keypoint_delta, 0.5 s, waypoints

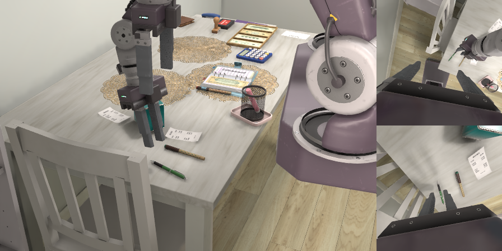R -80 602 962, 19 97 -17, 65 0 76, 27. L -59 373 831, 0 100 0, 27 0 96, 110. Camera 676, 0 51 86, 100 0 0

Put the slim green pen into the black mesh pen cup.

R507559495 L500500500500500500500500500
